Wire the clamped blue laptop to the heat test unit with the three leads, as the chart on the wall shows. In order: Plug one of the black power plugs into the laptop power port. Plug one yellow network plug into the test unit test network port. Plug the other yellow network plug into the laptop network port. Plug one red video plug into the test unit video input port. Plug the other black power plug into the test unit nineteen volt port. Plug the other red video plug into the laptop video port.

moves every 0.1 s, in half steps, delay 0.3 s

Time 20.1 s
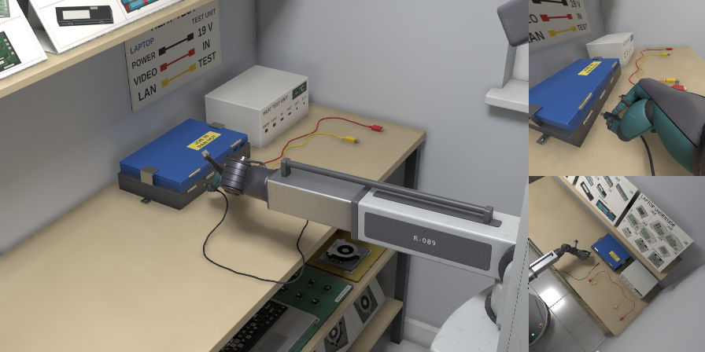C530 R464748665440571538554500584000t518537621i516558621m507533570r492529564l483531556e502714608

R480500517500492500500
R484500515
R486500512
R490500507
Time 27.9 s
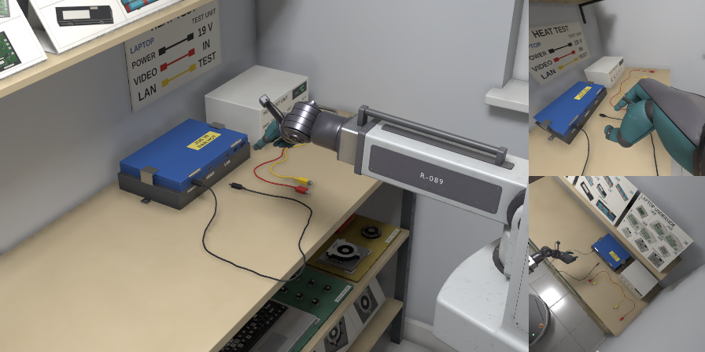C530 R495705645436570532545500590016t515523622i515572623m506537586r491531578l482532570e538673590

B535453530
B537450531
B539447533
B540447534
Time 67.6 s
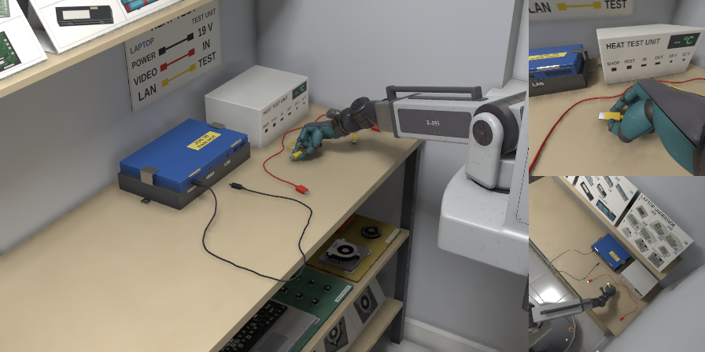C530 R521759729442576471454500589000t515536621i523559622m507533578r492529571l484531562e577715701

R497464510500536500500t507527488i503473489m500500497r500500496
R497466512500536500500t506529485i505470486m500500497
R495470516500536500500t505532483i506466484m500501498r500500497
R494472522500536500500t504534480i507463481
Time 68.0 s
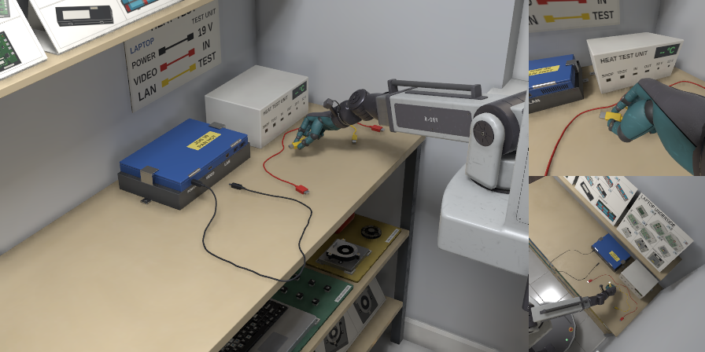C530 R521752731438576480469500595000t516536621i518560622m507532573r492528567l484530558e576709695

R495478526500536500500
R497488532500538500500
R496496535500538500500
R494506535500536500500
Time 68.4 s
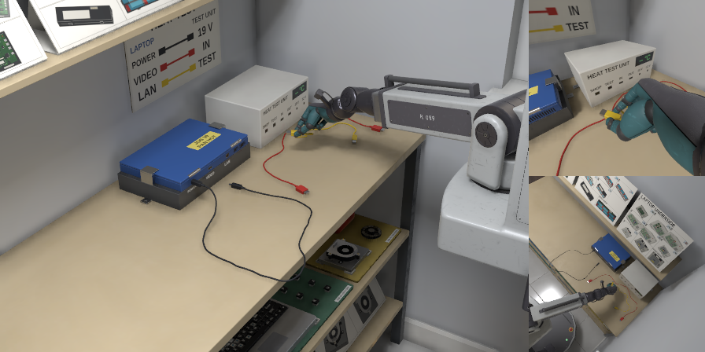C530 R520745735435576497495500600000t519536621i516560622m507532570r492529565l483531557e571703689

R492514533500538500500
R491520532500538500500
R489522528502536499500
R488522524502534499500
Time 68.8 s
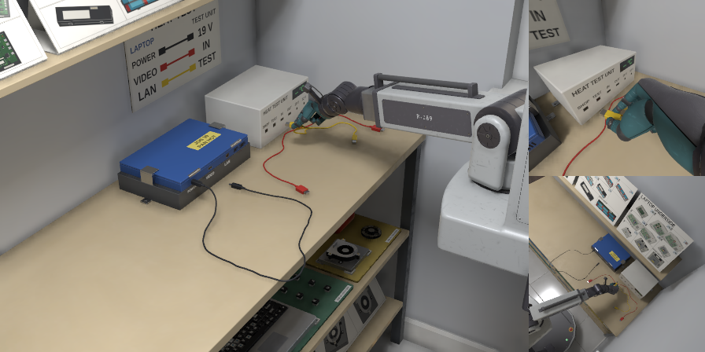C530 R519743742436576514522500598000t519537621i516560622m507533570r492529564l483531557e563702689

R490522523500530500500
R490522520500518500500t502534481
R492518516500508500500
R496510508
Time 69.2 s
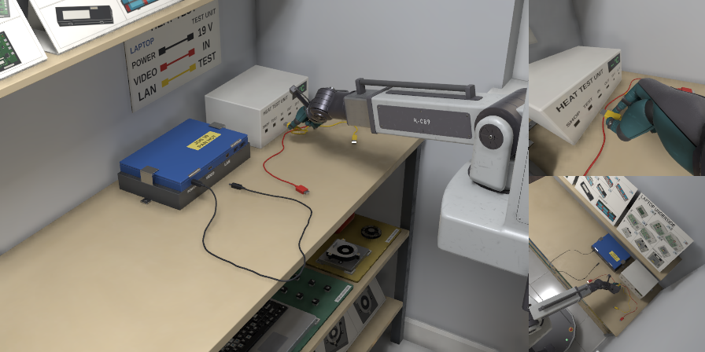C530 R517748748443576531547500588000t519537621i516560622m507533570r492529564l483531557e552706690

R498504504500502500500
hold
hold
R488500507500496500500
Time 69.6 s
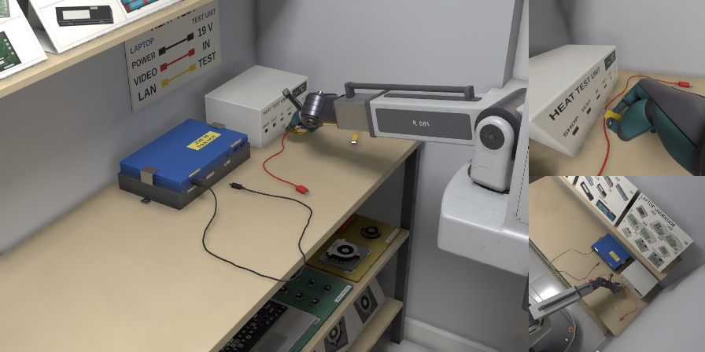C530 R516751752445576536555500584000t518537621i516560622m507533570r492529564l483531557e547709692

R477500512500492500500
R475500514500494500500
R478500514t501534481i507463481
R483500510500498500500
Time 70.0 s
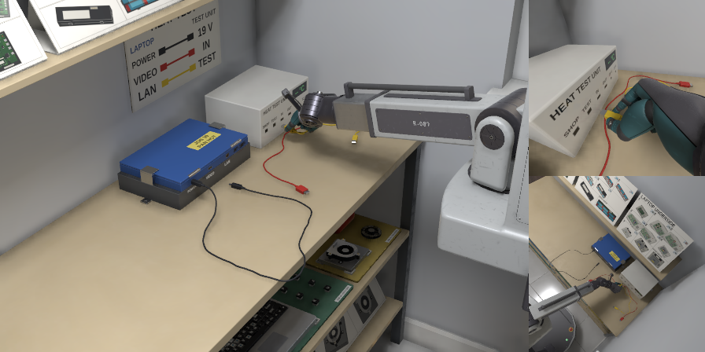C530 R515751752445576536554500584000t518537621i516560622m507533570r492529564l483531557e547709693

R489500508
R494500505
hold
hold
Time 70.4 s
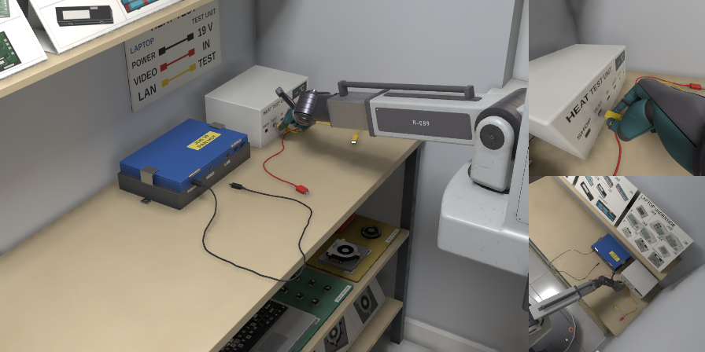C530 R510751755444576534552500586000t517537621i516560622m507533570r492529564l483531557e543709696

hold
R503500500495506504500t507534481
R504500499491514504500
R504500499488518507500
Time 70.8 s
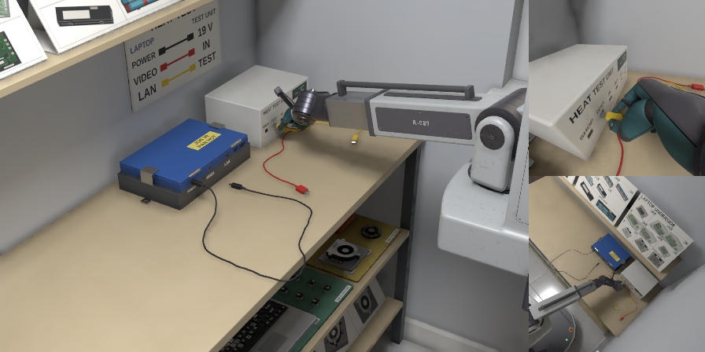C530 R509751755444576534551500586000t513537621i517560622m507533570r492529564l483531557e543709696

R503500500488518507500
R501500502491512504500
hold
Rt508534480i507463481
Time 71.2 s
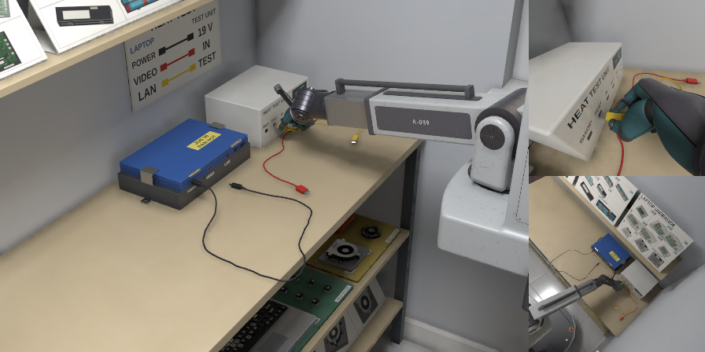C530 R510751755444576534558506581000t513537621i517560622m507533570r492529564l483531557e541708697

hold
hold
R498500504496504501500
R496500505492506503500
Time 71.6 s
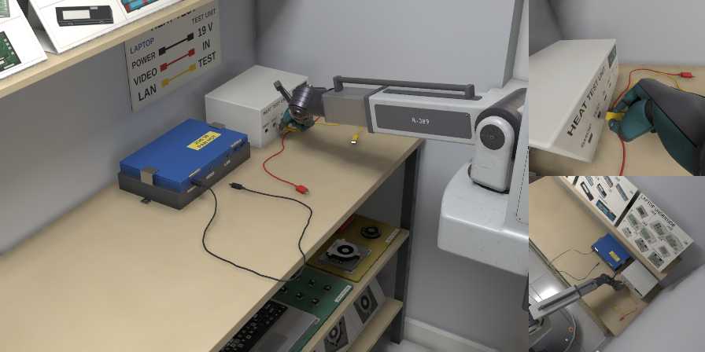C530 R510751755445576534562511577000t513537621i517560622m507533570r492529564l483531557e540707698

R496500505495504504500
R496500505
R494500505t509534480
R494500505
